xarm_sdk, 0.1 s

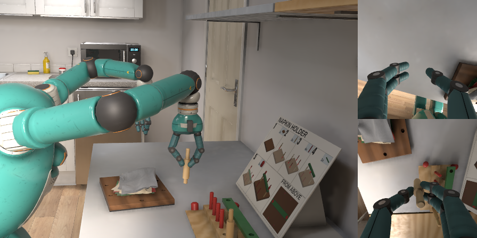R 544 -226 175, 1 -1 -100, 100 -2 1, 8, tips 0 -13 144, 12 14 146, -12 10 146. L 471 290 144, -1 0 -100, 26 -97 -1, 34, tips 0 26 146, 12 -25 147, -12 -25 146. Base. Camera 295 -1336 559, 19 96 -22, 98 -19 3
right.set_servo_cartesian([544.0, -225.9, 175.5, 179.7, 0.6, 89.1])
right.set_gripper_position(54)
right.move_thumb(0.0, -13.5, 144.4)
right.move_index(11.5, 13.7, 146.4)
right.move_middle(-11.5, 9.5, 145.6)
left.set_servo_cartesian([471.2, 289.6, 144.4, -179.7, 0.5, 15.1])
left.set_gripper_position(228)
left.move_thumb(0.0, 26.0, 145.5)
left.move_index(11.5, -24.9, 146.7)
left.move_middle(-11.5, -25.0, 146.3)
base.move(0.0, 0.0, 0.0)

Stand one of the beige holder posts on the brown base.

right.set_servo_cartesian([523.0, -181.3, 176.5, 179.8, 0.4, 89.1])
right.set_gripper_position(0)
right.move_thumb(0.0, 5.8, 134.6)
right.move_index(11.5, -6.3, 137.4)
right.move_middle(-11.5, -1.2, 140.2)
left.set_servo_cartesian([471.3, 289.8, 144.1, -179.7, 0.5, 15.1])
left.set_gripper_position(230)
left.move_thumb(0.0, 26.3, 145.3)
left.move_index(11.5, -24.7, 146.8)
left.move_middle(-11.5, -25.2, 146.2)
